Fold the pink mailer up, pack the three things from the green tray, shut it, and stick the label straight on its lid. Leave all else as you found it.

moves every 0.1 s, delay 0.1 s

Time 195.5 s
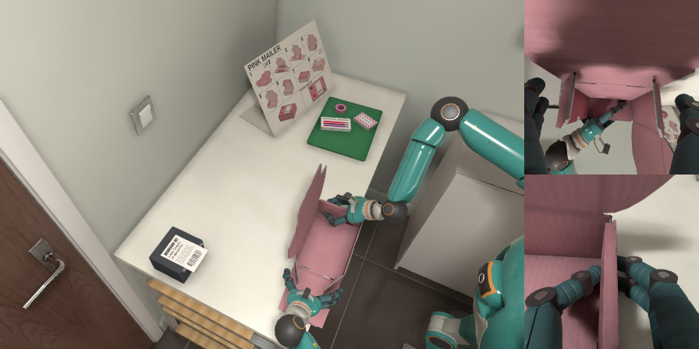C551 R558764423432561541539482590004t500483643i512504646m488502642e628676442 L540765360534559574409500542126t500580643i512421644m488421644e566729257

L498501500t500491502
Li500513501m500513501
L499501501i500512500m500512500
L500501502t500492500i500511500m500511500
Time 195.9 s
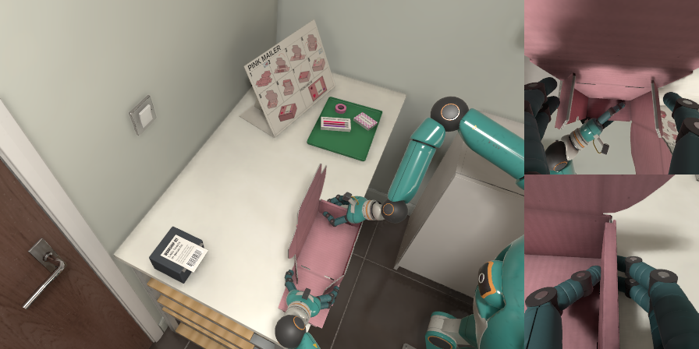C551 R558764423432561541539482590004t500483643i512504646m488502642e628676442 L540765360533559574409500541117t500568646i512434647m488434647e566729257

L500501503t500491500i500511500m500498500
L500501504t500491500i500511500m500495500
L501501504t500492500i500511500
L502501506t500499501i500502500m500507501
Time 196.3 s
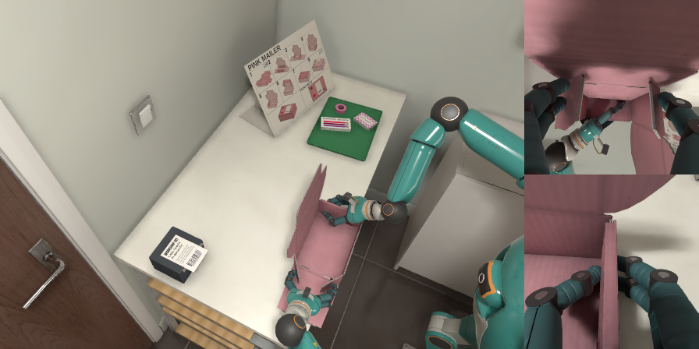C551 R558764423433561542539482590004t500483643i512504646m488502642e628676442 L540765361533558574409499541101t500561646i512446647m488440647e566729258

L503500509
L506500514t500499500i500501500m500511500
R500509501 L508501518t500495500m500507500
L508501518500500500500i500504500m500507500
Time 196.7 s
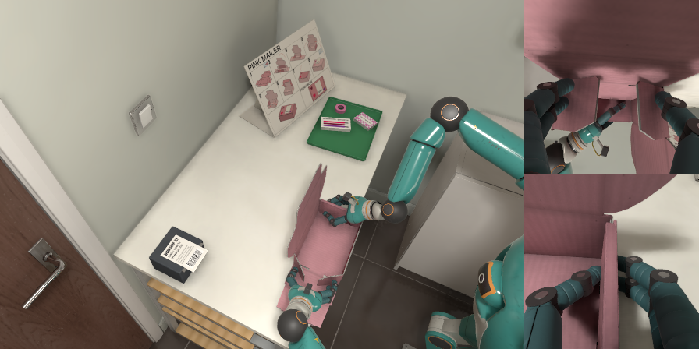C551 R558764423433561542539482590004t500483643i512505646m488502642e628676442 L541765363533559574409500541095t500559647i512451647m488443647e565729260

L506501515t500496500i500505500m500507500
L504501510t500495500i500506500m500507500
Lt500493500i500507500m500507500
Lt500491500i500508500m500507500
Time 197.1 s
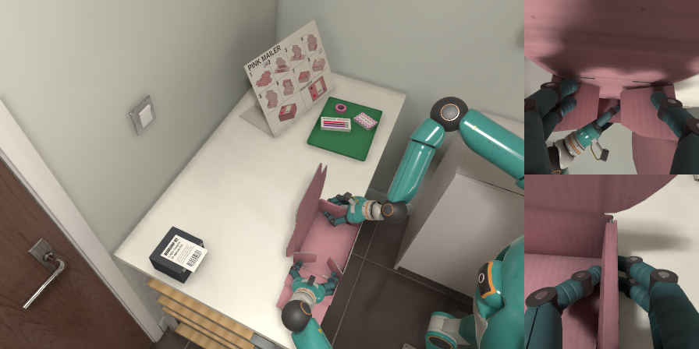C551 R558764423433561542540482590004t500483643i512505646m488502642e628676442 L544765369532559574409499541081t500553646i512456647m488453647e565730263

Lt500491499i500506499m500507499
Lt500490499i500505499m500508499
L500500502t500490498i500503499m500507499
L501500506t500489499i500503500m500505500
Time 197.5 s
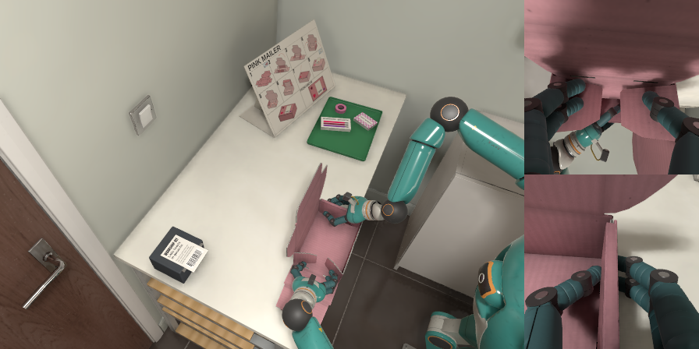C551 R558764423433561542540482590004t500483643i512505646m488502642e628676442 L544765369533559574409499541063t500542646i512464646m488461646e565730263

L503501512t500491499m500503500
L505501518t500498500i500499500m500499500
L507501521t500504501i500496501m500496501
L507501519t500507501i500494501m500494501
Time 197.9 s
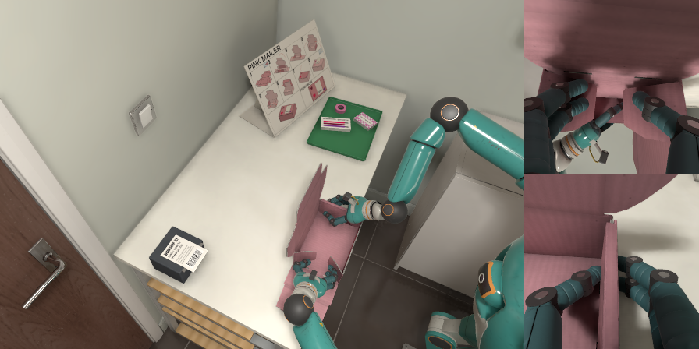C551 R558764423433561542540482590004t500483643i512505646m488502642e628676442 L545765374533559574409499541048t500532644i512466646m488467646e564730266

L503501512t500508501m500494501
L497500499t500506500i500496500m500495500
L493499486t500505500i500497500m500496500
L489496477t500504500m500496500
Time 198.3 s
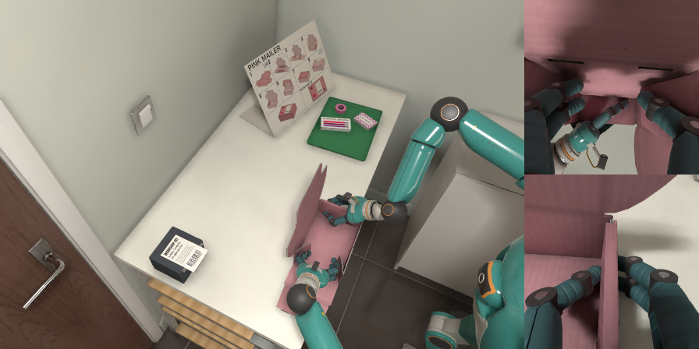C551 R558764423433561542540482590004t500483643i512505646m488502642e628676442 L547765378533559574409499541061t500539645i512461647m488462647e564730270

L487491473i500498500
L486485469t500503500
L486482468500501502500
L490485470501504508500t500503500i500498500m500498500
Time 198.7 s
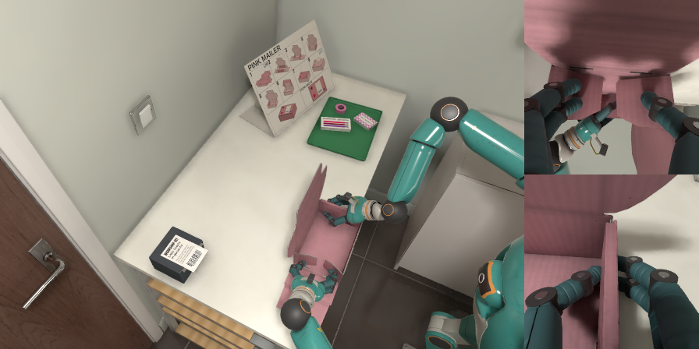C551 R558764423433561542540482590004t500483643i512505646m488502642e628676442 L542761367533559574409499541067t500542645i512459647m488459647e564728261

L494490473503508513500t500502500
L497495475504511518500
L499498477504512522500
L500500478505513523500
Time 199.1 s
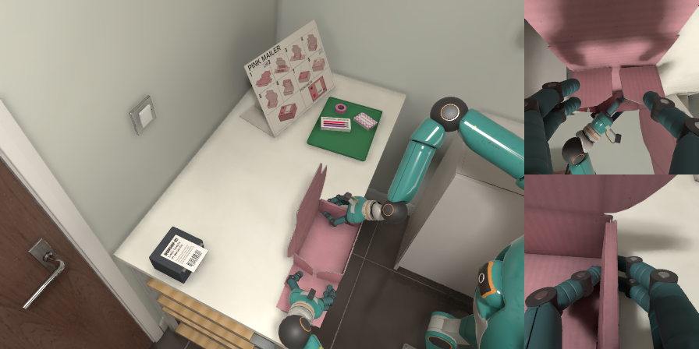C551 R558764423433561542540482590004t500483643i512505646m488502642e628676442 L540756355529562573415482549071t500544645i512457647m488457647e565723251

L501500477505513523500
L501499477505513523500
L501499477504513523500
L500500478504513523500
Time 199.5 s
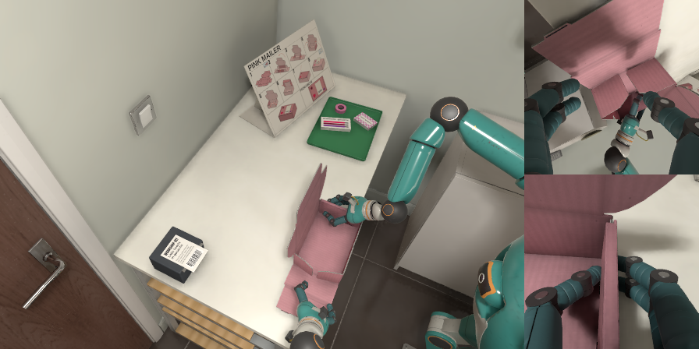C551 R558764423433561542540482590004t500483643i512505646m488502642e628676442 L540756346521565573434455560071t500544645i512457647m488457647e570721240

L500500478505513523500
L500500477505513523500
L501500477505513523500
L501500477505513522500
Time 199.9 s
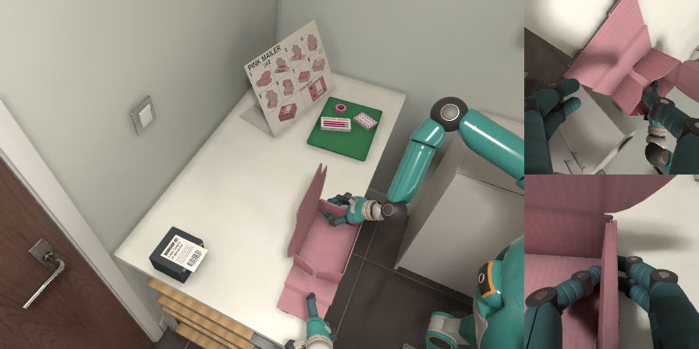C551 R558764423433561542540482590004t500483643i512505646m488502642e628676442 L540755335510566574470431566071t500544645i512457647m488457647e576718230

L501503477505511520500
L503513475508505514500e530510476
L504524474510499507500e537521477
L503533477510495501500
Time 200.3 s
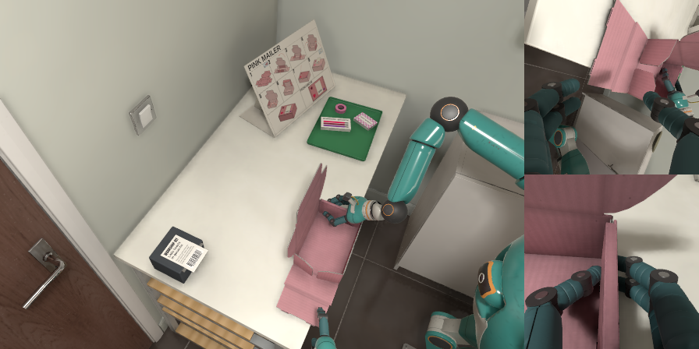C551 R558764423433561542539482590004t500483643i512505646m488502642e628676442 L541757324502562578501422562071t500545645i512457647m488457647e586719220

L501538484508494499500
L499540493
L497538499
L496532502500500500500
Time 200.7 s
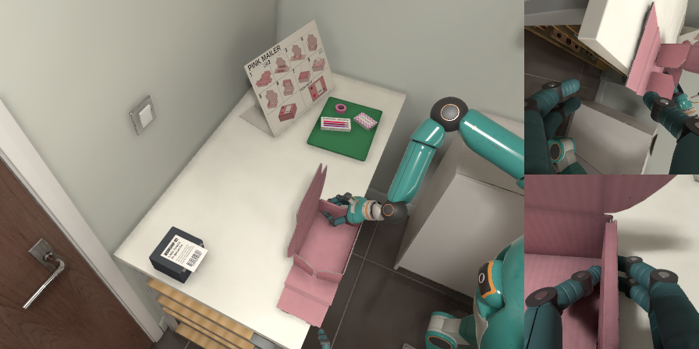C551 R558764423433561542540482590004t500483643i512505646m488502642e628676442 L542772317495553585498415553071t500545645i512457647m488457647e598731217

L497524501
L499513501
hold
hold
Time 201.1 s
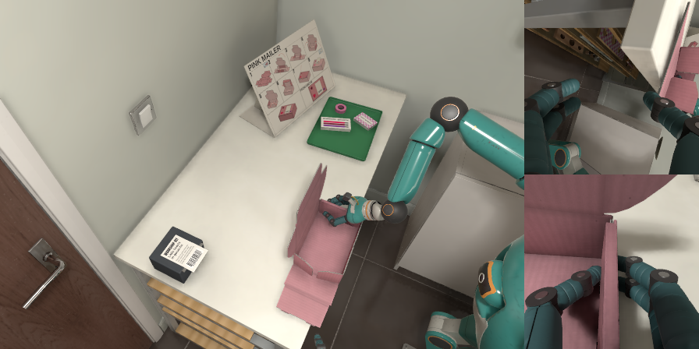C551 R558764423433561542540482590004t500483643i512505646m488502642e628676442 L541782317495553585498415553071t500545645i512457647m488457647e599737220

hold
L497504504t500495500i500505500m500505500
L496507509500501499500t500488500i500512500m500512500
L496508515t500488500m500512500
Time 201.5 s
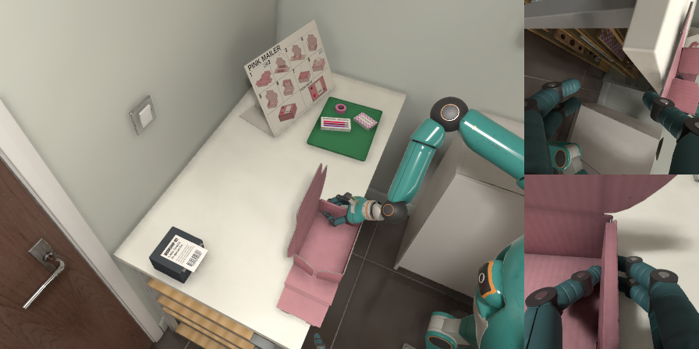C551 R558764423433561542540482590004t500483643i512505646m488502642e628676441 L541783318495553585498415553067t500543645i512459647m488459647e599737220

L498508518500501500500t500499500i500501500m500501500
L503505520t500491499i500507499m500507499
L506499519t500497500i500504500m500504500
L505492516t500491499i500508499m500508499
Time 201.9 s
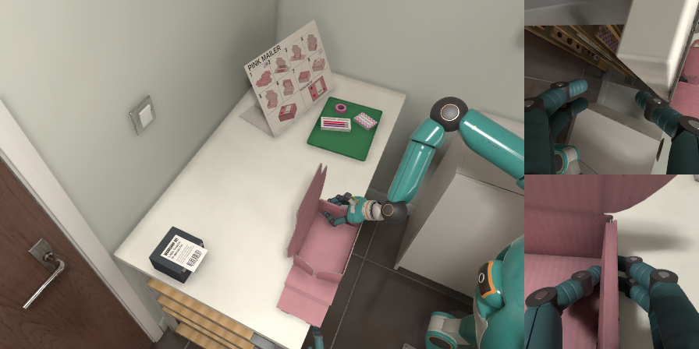C551 R558764423433561542540482590004t500483643i512505646m488502642e628676442 L541785326497553585499415553049t500533645i512467647m488467646e596740225

L504486511t500481495i500516497m500515497
L503480508t500477492i500519495m500519495
L502476505t500505502i500497501m500497501
L502474505500501500500t500516504
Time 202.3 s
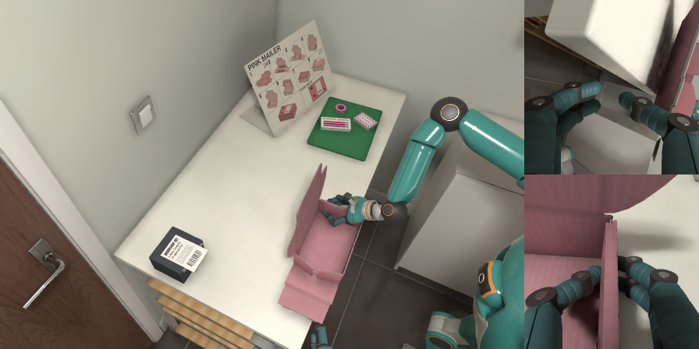C551 R558764423433561542539482590004t500483643i512505646m488502642e628676442 L543778330497552585499415552013t500513640i512483644m488483643e594738225

L502473505t500523506
L503473507501502500500t500516503
L503472509503504500500t500511501i500498500m500498500
L500475513503508500500
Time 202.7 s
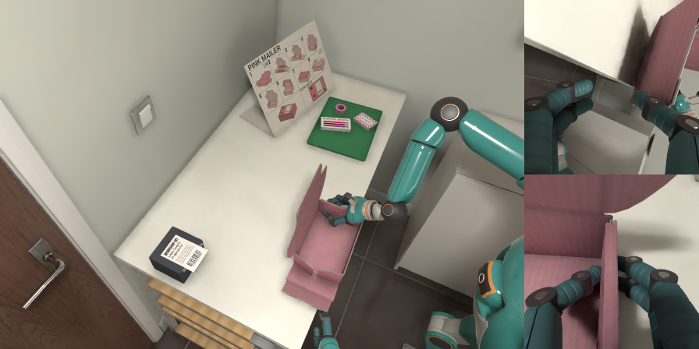C551 R558764423433561542539482590004t500483643i512505646m488502642e628676442 L544766333499551586500414551047t500535646i512471647m488471647e591732223

L497478517503512500500t500502500
L495482522503515499500t500499500
L494485525502517499500t500498500
L496488528499517500500t500497500
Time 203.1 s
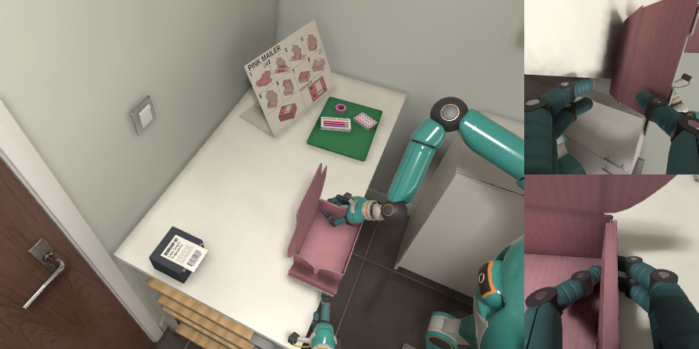C551 R558764423433561542540482590004t500483643i512505646m488502642e628676441 L544757340515547587509412547048t500536646i512471647m488471646e584733230

L498489529497517501500t500498500
L501491530493514502500t500498500
L503492530491510504500t500498500
L506494529492506504500t500498500
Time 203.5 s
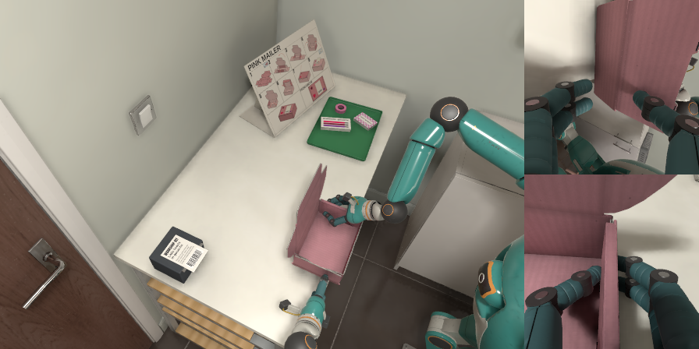C551 R558764423433561542540482590004t500483643i512505646m488502642e628676441 L544753351532552579520414548045t500533646i512471647m488471646e571731247

L508496529493502503500t500498499
L510498528489500505500
L510499526485499508500
L509501521482497511500
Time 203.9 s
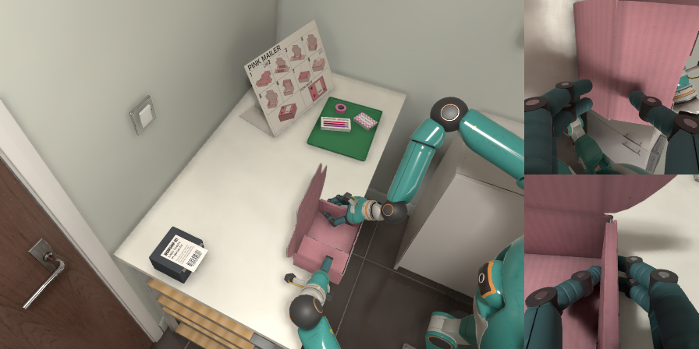C551 R558764423433561542540482590004t500483643i512505646m488502642e628676442 L548751364532566568529425559040t500528644i512471647m488471646e564726258

L507504516480496514500
L505506511479496516500t500504501
L503507508480496517500
L502507506484496515500t500503501
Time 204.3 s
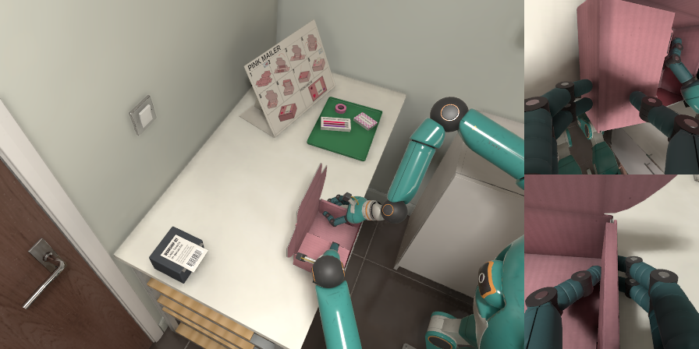C551 R558764423433561542540482590004t500483643i512505646m488502642e628676441 L550752370517585550537448577041t500529645i512471647m488471646e558717269

L501506504489497511500t500502501
L500504502494498506500t500502501
hold
Lt500501501
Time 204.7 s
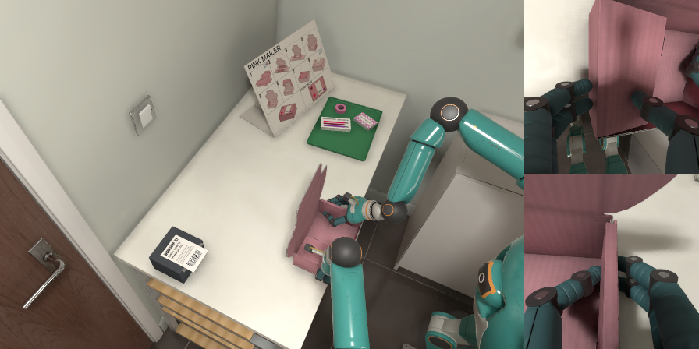C551 R558764423433561542540482590004t500483643i512505646m488502642e628676441 L551754371500594534541469586043t500531645i512471647m488471646e556712277

hold
L499502501499500501500t500497500i500503500m500503500
L499504503497499505500t500494498i500505499m500504499
L498506505494498510500t500487497i500510498m500509498
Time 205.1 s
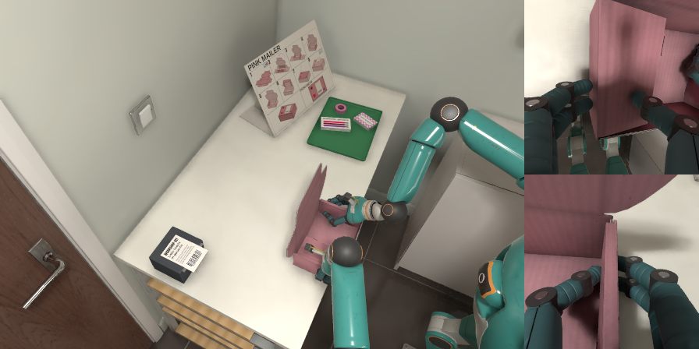C551 R558764423433561542540482590004t500483643i512505646m488502642e628676441 L551755371498594533541470586042t500531646i512472647m488472646e556712278

L495509506493497516500t500482495i500513497m500513497
L491510507493497520500t500490498i500507499m500507499
L487511509496497522500t500497499i500503499m500503500
L483513510500498522500t500501500i500501500m500501501
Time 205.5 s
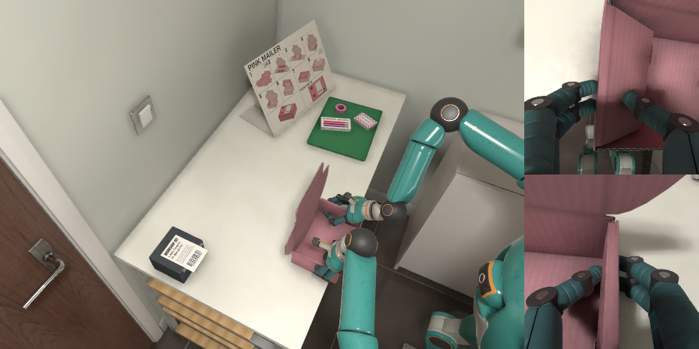C551 R558764423434561543541481589004t500483643i512506646m488503642e628676441 L549757372478595524543487590027t500521644i512478645m488477645e555710284

L479514510502498519500t500503501i500499501m500500502
L477512509504499517500t500505502i500498501m500499501
L476510509505499516500t500505502
L478509508505499515500i500498500m500499500
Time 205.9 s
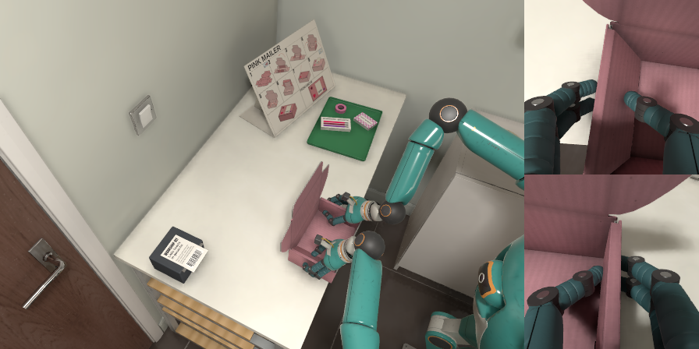C551 R557764423435562545542481588004t500484643i512507647m488503642e627676440 L542761376452584525543498590029t500522644i512477646m488476646e556712288

L481508506504499512500t500504501i500497500m500498500
R502509500 L485506504503500509500
L490504502502500506500t500503501
Lt500502501
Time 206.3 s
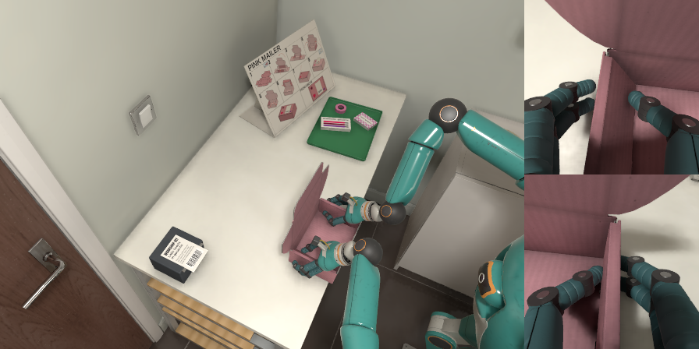C551 R557764423434561544542481589004t500484643i512507647m488503642e627676440 L534763379438572530543500590036t500528645i512475646m488474646e557715288

hold
Lt500501501
hold
Li500503500m500503500
L496503499i500504501m500504501
L496504499
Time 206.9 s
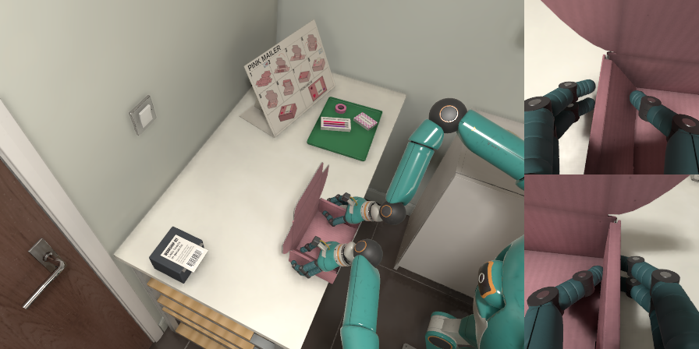C551 R557764423434561544542481589004t500484643i512507647m488503642e627676440 L534763379437571530543500590037t500529646i512475646m488475646e557715288

L495505498500499501500i500504500m500504500
L494506498i500506500m500506500
L494506497499500502500i500506500m500506500
L494506497i500505500m500505500
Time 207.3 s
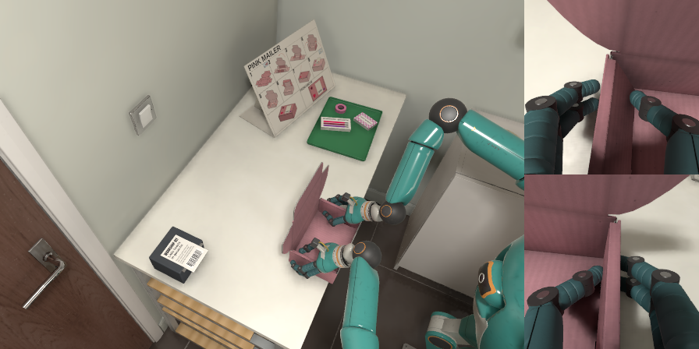C551 R557764423434561544542481589004t500484643i512507647m488503642e627676440 L533764379436570530542500591032t500529646i512480647m488480647e557716288

L494506497500500501500i500506500m500506500
L494506497i500506500m500506500
L495504498502499500500i500506500m500506500
L495503498503499499500t500499500i500506500m500506500
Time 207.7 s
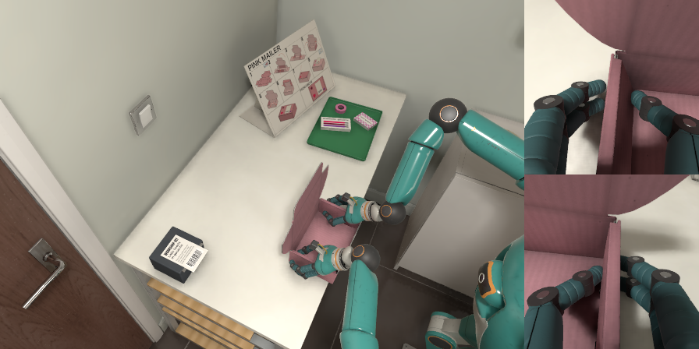C551 R557764423434561544542481589004t500484643i512507647m488503642e627676440 L532765378435569531543500590026t500530646i512487647m488486647e557716286

L495502497504499498500i500506500m500506500
L496501497505499497500i500506500m500501500
L496500498505499497500t500498499i500501499m500502499
L496500499505499497500t500486496i500508496m500509496
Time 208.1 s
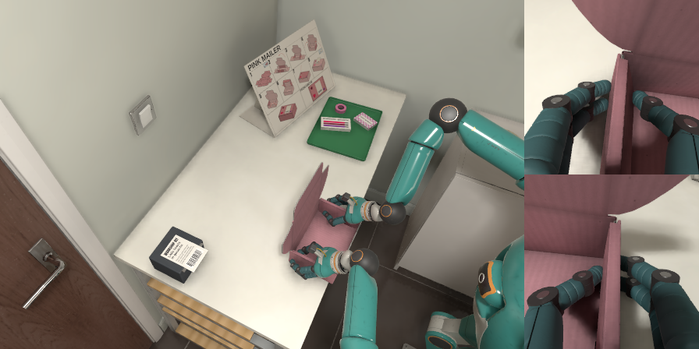C551 R557764423434561544542481589004t500484643i512507646m488503642e627676440 L531765377437569536543493590023t500531646i512492647m488490647e557717283

L496499499504500498500t500474491i500514492m500517492
L496499499504500499500t500468487i500520489m500523488
Lt500470488
Li500519490m500522488
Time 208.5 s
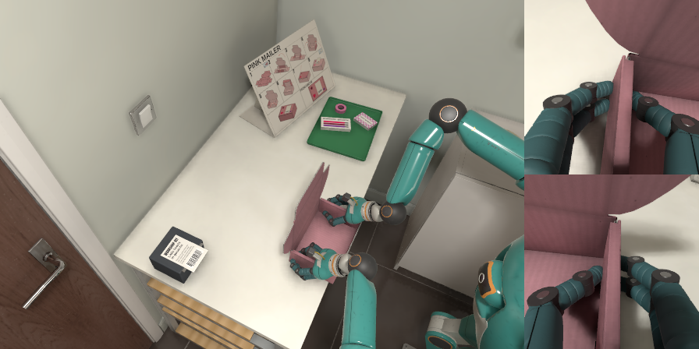C551 R557764423434561544542481589004t500484643i512507646m488503642e627676441 L531765377438568539542487590008t500521643i512497644m488494645e557718280

Lt500480492i500516492m500521490
hold
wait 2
R501509501500499503500 L500499502499501500500
R501508501496500502500 L500499502497501501500
